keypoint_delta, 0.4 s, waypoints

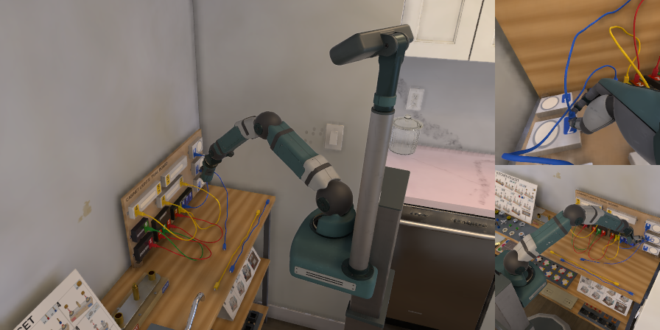R -204 930 1707, -38 31 87, -16 91 -39, 0, tips 9 36 124, 18 56 126, 7 45 62. Camera 1940, 0 47 89, 100 0 0

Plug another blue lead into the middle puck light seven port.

R503511510502501501502501501t509508498i500490496m500500501
